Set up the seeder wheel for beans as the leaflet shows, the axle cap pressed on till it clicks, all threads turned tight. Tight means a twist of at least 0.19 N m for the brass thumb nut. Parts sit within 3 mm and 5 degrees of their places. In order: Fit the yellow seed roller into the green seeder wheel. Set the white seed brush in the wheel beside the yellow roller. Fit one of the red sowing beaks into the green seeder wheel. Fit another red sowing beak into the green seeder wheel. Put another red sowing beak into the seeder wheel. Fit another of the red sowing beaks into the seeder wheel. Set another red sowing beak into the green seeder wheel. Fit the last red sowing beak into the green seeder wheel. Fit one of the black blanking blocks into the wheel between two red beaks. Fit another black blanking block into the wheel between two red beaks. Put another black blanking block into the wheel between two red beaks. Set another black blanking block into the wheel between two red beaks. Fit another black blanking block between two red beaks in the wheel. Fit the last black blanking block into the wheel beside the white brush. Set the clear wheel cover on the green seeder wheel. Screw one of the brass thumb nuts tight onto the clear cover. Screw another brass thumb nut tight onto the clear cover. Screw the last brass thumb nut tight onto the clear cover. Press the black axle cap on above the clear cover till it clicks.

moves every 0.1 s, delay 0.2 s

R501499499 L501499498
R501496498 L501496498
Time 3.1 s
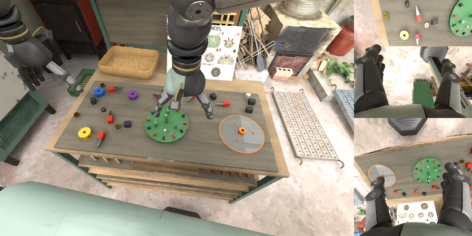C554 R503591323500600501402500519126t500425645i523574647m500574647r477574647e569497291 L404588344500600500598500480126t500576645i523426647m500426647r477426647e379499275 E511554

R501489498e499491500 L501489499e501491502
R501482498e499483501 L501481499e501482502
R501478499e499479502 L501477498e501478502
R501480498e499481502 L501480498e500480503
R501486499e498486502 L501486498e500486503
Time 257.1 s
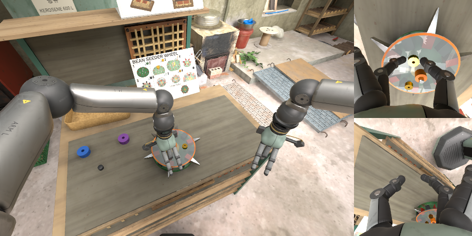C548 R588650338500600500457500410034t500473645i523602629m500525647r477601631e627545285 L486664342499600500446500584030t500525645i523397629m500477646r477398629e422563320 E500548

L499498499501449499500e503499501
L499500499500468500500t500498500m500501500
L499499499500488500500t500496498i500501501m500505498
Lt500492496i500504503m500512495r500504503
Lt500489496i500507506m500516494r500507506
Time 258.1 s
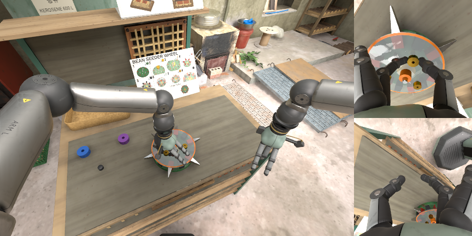C548 R588650338500600500457500410034t500473645i523602629m500525647r477601631e627545285 L486664342500600500409500542019t500520644i523405636m500483646r477405636e423562320 E500548

L499498499499554500500i500504502m500517494r500504502e507484503
L499499499500555500500i500505503r500505503
L499498499500555500500i500506503r500506503
L499498499500555501500t500489496i500506503m500516494r500506503
L499499499500554501500
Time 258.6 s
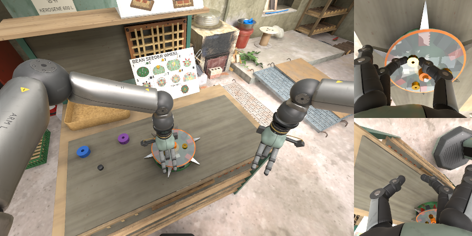C548 R588650338500600500457500410034t500473645i523602629m500525647r477601631e627544285 L486664342500600500488500599019t500519644i523414641m500482646r477414641e426554321 E500548

L499498499500554500500t500490497i500504502m500515495r500505502e511484500
L499498499500554500500t500491497i500504502m500514495
L498499499500553500500r500504502
L498499499499554501500m500513495r500502501e506494500
L499498499499554501500t500492497e502500500
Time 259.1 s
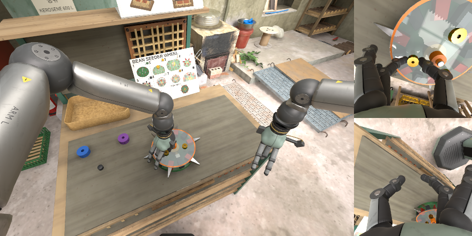C548 R588650338500600500457500410034t500473645i523602629m500525647r477601631e627544285 L486664342500600500578500563020t500519645i523421645m500482646r477421644e430546321 E500548

L499499499500555500500i500501500m500512495e500500500
L498499499500555500500m500511496e498501500
L498498499500555500500e500500500
L499499500500554501500e502500500
L499499500500555501500
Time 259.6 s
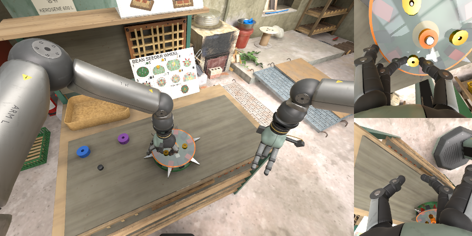C548 R587650338500600500457500410034t500473645i523602629m500525647r477601631e627544285 L486664342500600500595500468020t500520645i523422645m500483646r477422645e431544321 E500548

L498498500499551501500t500494498m500509497
L498498500500531500500t500498499m500503499
L498499500500506500500t500501500m500499500
L498499500500479500500
L499499500500459500500m500499500
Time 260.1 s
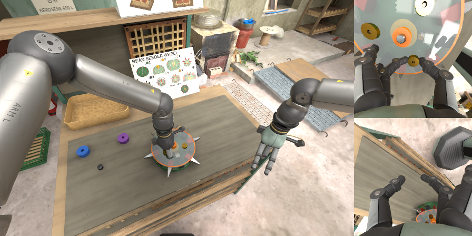C548 R587649338500600500457500410034t500473645i523602629m500525647r477601631e627544285 L485663342500600500546500411021t500521645i523422645m500482646r477422645e434540321 E500548

L500500499501449499500t500500499m500498500
L500500499501446499500t500502500m500497500
L499500499501446500500
L499500498500445500500i500497499m500498500r500497499
L499499498501445499500i500487493m500498500r500487493
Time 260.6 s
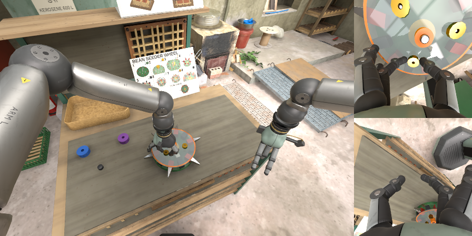C548 R588649338500600500457500410034t500473645i523602629m500525647r477601631e627544285 L486663342500600500598500481027t500524645i523422645m500479646r477422645e429548321 E500548

L499499498501445499500i500486492r500486492
L499500498501446500500i500486492r500484490
L500500498500447500500i500488492r500488491
L500499499500446499500i500490492r500490493e496514499
L500499499501445499500r500494495
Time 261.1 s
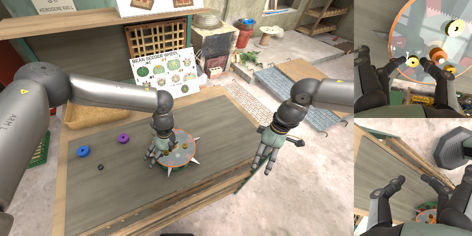C548 R588649338500600500457500410034t500473645i523602629m500525647r477601631e627544285 L486663342499600500575500566029t500524645i523406636m500478646r477405636e425555321 E500548

L499500498501446500500i500496496
L499500498500446500500
L500499499501446500500r500499499e500504499
L499499499501446500500e501499500
L499499499501447499500e502497501
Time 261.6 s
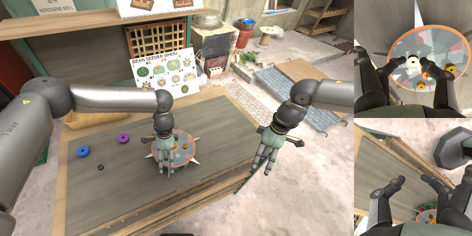C548 R588650338500600500457500410034t500473645i523602629m500525647r477601631e627545285 L486664342500600500483500598029t500524645i523401633m500478646r477398630e422564320 E500548

L499499499500446499500t500498500m500501500e503499501
L499499500500446499500t500495500m500504500e501502500
L499500499501449500500e502501500
L499499499501468500500t500499500m500504500
Lt500496498i500497497m500506498r500501501
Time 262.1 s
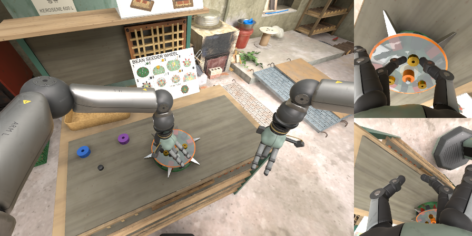C548 R588650338500600500457500410034t500473645i523602629m500525647r477601631e627544286 L486664342500600500408500539025t500522645i523401633m500479646r477398629e422563320 E500548

Lt500491496i500500499m500513495r500506505
Lt500488495i500503503m500517493
L499499499500504500500t500488496i500505504r500506505
L499499499500522500500t500487496i500505503m500518493r500506505
L499499499500543500500i500505503r500507505e505487502
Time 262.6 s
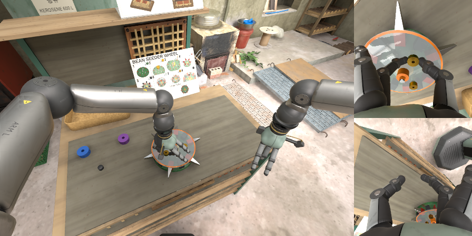C548 R588650338500600500457500410034t500473645i523602629m500525647r477601631e627545285 L486664342500600500403500523019t500519644i523405636m500483645r477403634e423564320 E500548

L499499499499553500500i500504503r500507505
L499498499499554501500t500488496i500507504m500517493r500507504
L499499499500554500500t500489496i500506504m500517494r500507504
L499499499500554500500t500490496i500503502m500516494r500506504e507485502
L498498499500554500500i500502501m500515494r500506503
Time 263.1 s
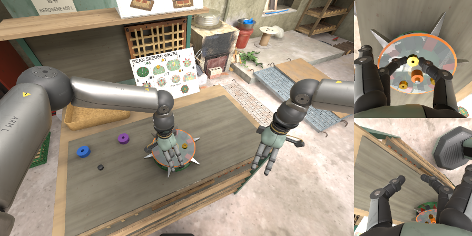C548 R588650338500600500457500410034t500473645i523602629m500525647r477601631e627545285 L486664342499600500449500586019t500519644i523413641m500483646r477412640e425558321 E500548

L498499499500555501500t500491497i500501500m500515495r500504502
L498499500500555501500m500514495r500502501
L498498500500555500500i500502501r500502501e511483500
L498498500500554500500i500503502
L498498501500554501500t500492497m500513495
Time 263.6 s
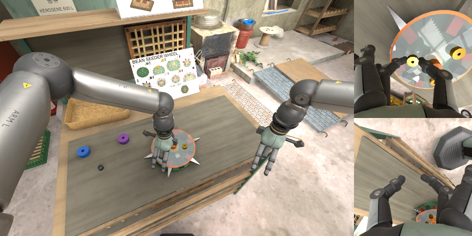C548 R587650338500600500457500410034t500473645i523602629m500525647r477601631e627545286 L486664342500600500555500584019t500519644i523416643m500482646r477419644e429548322 E500548

L498499501500554501500i500502501e506495500
L498499501500554500500i500500499r500501500e499501500
L498498501499553500500t500493497i500499499e500501500
L498498501500555501500i500501500r500501500e501501500
L499499501500554500500t500491497i500503501r500501500e501500500
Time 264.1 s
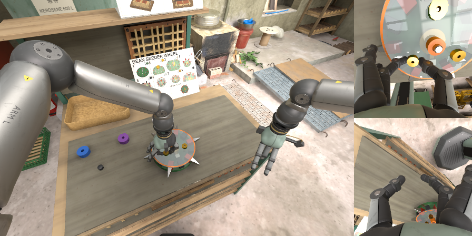C548 R587650338500600500457500410034t500473645i523602629m500525647r477601631e627544286 L486664342500600499600500498019t500519644i523419644m500482646r477421645e432544322 E500548

L499499501500554500500e500500500
L499498501500554500500t500490497i500502501m500513495
L499498501500551500500t500492497m500510496
L499498501500531500500t500497499i500499500m500503499
L500498501501505500500t500500499m500499500
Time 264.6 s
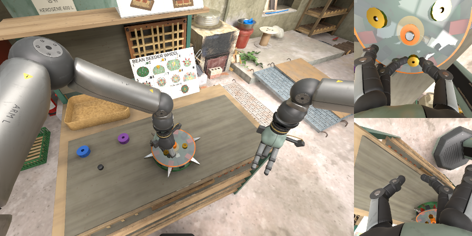C548 R588649338500600500457500410034t500473645i523602629m500525647r477601631e627544286 L486664342500600499553500415019t500520645i523422645m500483646r477422645e434541321 E500548

L500499501501479500500t500500499
L499499500501458500500t500500499m500499500
L498500499500449499500m500498500
L499500499500446499500t500501500m500497500
L499500498501446500500
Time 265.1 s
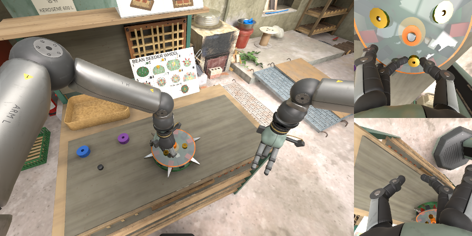C548 R587649338500600500457500410034t500473645i523602629m500525647r477601631e627544286 L486664342500600500577500436024t500523644i523421645m500482646r477422645e432543321 E500548

L499499498501445500500
L500500498501445499500i500489494m500498500r500489494
L500500498500446499500t500501500i500486492r500483491
L499500498500445500500i500486492m500498501
L499499498501445500500i500489492r500488492
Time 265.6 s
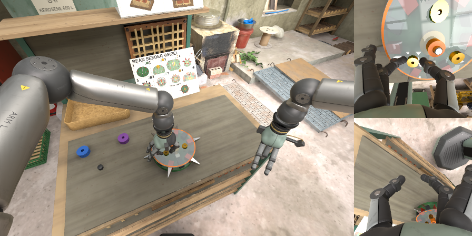C548 R588649338500600500457500410034t500473645i523602629m500525647r477601631e627544285 L486664342500600500595500531027t500523644i523415642m500479646r477417642e426552321 E500548

L499499498501445500500i500493494r500491493e497512499
L500499498501446499500i500493494r500493494
L500499499501446499500
L499500499500446500500r500498498
L499500499500445500500e503505500
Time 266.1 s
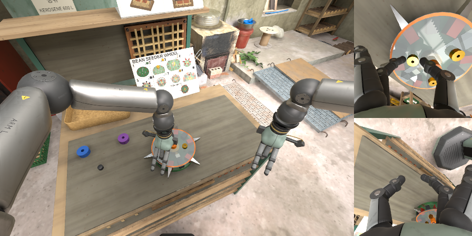C548 R588650338500600500457500410034t500473645i523602629m500525647r477601631e627544285 L486664342500600500524500597030t500524644i523402633m500477647r477400631e423560321 E500548

L499500499501445499500r500499499e503500501
L500499499501445499500e502498501
L499499499501446500500t500499501m500502500e501500500
L499499500501446500500t500496500m500505500e504500501
L499500499501449499500t500496500e503500501
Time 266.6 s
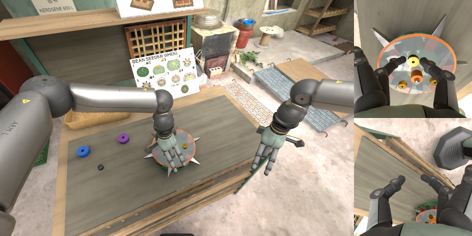C548 R588650338500600500457500410034t500473645i523602629m500525647r477601631e627544285 L486664342500600500423500564029t500524645i523398630m500477647r477398629e423563321 E500548

L499500499500468499500t500499500m500501500
Lt500495499i500501500m500507498r500501501
L499499499500498500500t500490497i500503503m500515494r500505504
Lt500486495i500506505m500521491r500506505
Lt500488495i500506505m500518492r500506505
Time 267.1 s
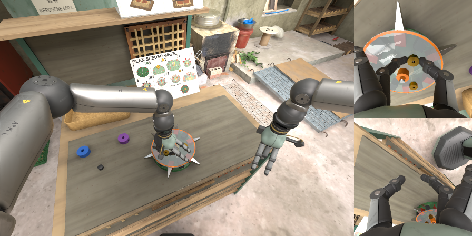C548 R588650338500600500457500410034t500473645i523602629m500525647r477601631e627544285 L486664342500600500402500521021t500521645i523400632m500482646r477398630e423563320 E500548

L499499499500504500500t500488496i500507505m500517494r500506505
L499499499500523500500t500489496i500506504m500516494r500507505
L499499499500543500500t500490497i500504503m500515495r500507504
L499499499500553500500i500505503r500507504
L499499499500554500500t500491497m500514495r500507504e507483502
